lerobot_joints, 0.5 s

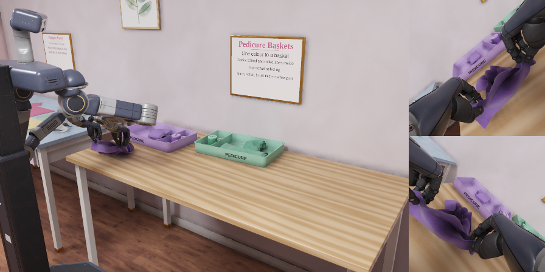R joints 24 70 -109 105 20 -69 88, 461 5 90, 12 6 -99, 96 23 13, 1, tips 15 37 125, 23 53 126, 4 52 125, -13 48 122, -28 49 110. L joints -3 -5 3 120 7 -70 -5, 438 172 84, 14 -5 -99, -98 11 -14, 2, tips 15 -37 125, 23 -54 126, 4 -55 126, -12 -47 121, -28 -49 110. Torso joints 607. Base. Camera -724 -1470 751, 75 58 -32, 61 -80 -2
{"right_j1.pos": 24.3, "right_j2.pos": 70.5, "right_j3.pos": -108.8, "right_j4.pos": 105.5, "right_j5.pos": 20.2, "right_j6.pos": -68.6, "right_j7.pos": 87.5, "right_grip.pos": 1, "right_thumb_x.pos": 15.3, "right_thumb_y.pos": 36.8, "right_thumb_z.pos": 124.8, "right_index_x.pos": 23.1, "right_index_y.pos": 52.9, "right_index_z.pos": 126.1, "right_middle_x.pos": 4.3, "right_middle_y.pos": 52.0, "right_middle_z.pos": 125.4, "right_ring_x.pos": -12.9, "right_ring_y.pos": 47.5, "right_ring_z.pos": 121.8, "right_little_x.pos": -27.9, "right_little_y.pos": 49.0, "right_little_z.pos": 109.5, "left_j1.pos": -3.2, "left_j2.pos": -5.2, "left_j3.pos": 3.1, "left_j4.pos": 119.6, "left_j5.pos": 6.6, "left_j6.pos": -69.6, "left_j7.pos": -5.0, "left_grip.pos": 2, "left_thumb_x.pos": 15.0, "left_thumb_y.pos": -37.5, "left_thumb_z.pos": 124.5, "left_index_x.pos": 23.0, "left_index_y.pos": -54.1, "left_index_z.pos": 125.8, "left_middle_x.pos": 4.1, "left_middle_y.pos": -54.8, "left_middle_z.pos": 126.1, "left_ring_x.pos": -12.3, "left_ring_y.pos": -47.3, "left_ring_z.pos": 121.2, "left_little_x.pos": -27.7, "left_little_y.pos": -49.1, "left_little_z.pos": 109.5, "t1.pos": 607.5, "forward.pos": 0.0, "left.pos": 0.0, "turn_left.pos": 0.0}

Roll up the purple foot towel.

{"right_j1.pos": 24.5, "right_j2.pos": 70.6, "right_j3.pos": -108.4, "right_j4.pos": 106.1, "right_j5.pos": 20.1, "right_j6.pos": -69.2, "right_j7.pos": 87.7, "right_grip.pos": 0, "right_thumb_x.pos": 17.4, "right_thumb_y.pos": 61.7, "right_thumb_z.pos": 114.4, "right_index_x.pos": 20.1, "right_index_y.pos": 38.7, "right_index_z.pos": 120.0, "right_middle_x.pos": 4.7, "right_middle_y.pos": 45.2, "right_middle_z.pos": 122.0, "right_ring_x.pos": -12.9, "right_ring_y.pos": 47.3, "right_ring_z.pos": 121.7, "right_little_x.pos": -27.7, "right_little_y.pos": 49.8, "right_little_z.pos": 109.5, "left_j1.pos": -3.1, "left_j2.pos": -4.2, "left_j3.pos": 3.2, "left_j4.pos": 119.8, "left_j5.pos": 7.0, "left_j6.pos": -71.0, "left_j7.pos": -5.2, "left_grip.pos": 0, "left_thumb_x.pos": 17.7, "left_thumb_y.pos": -60.9, "left_thumb_z.pos": 115.0, "left_index_x.pos": 20.4, "left_index_y.pos": -40.4, "left_index_z.pos": 120.1, "left_middle_x.pos": 4.6, "left_middle_y.pos": -46.3, "left_middle_z.pos": 122.1, "left_ring_x.pos": -12.2, "left_ring_y.pos": -47.6, "left_ring_z.pos": 121.6, "left_little_x.pos": -27.6, "left_little_y.pos": -49.9, "left_little_z.pos": 109.5, "t1.pos": 607.4, "forward.pos": -0.1, "left.pos": 0.0, "turn_left.pos": 0.0}
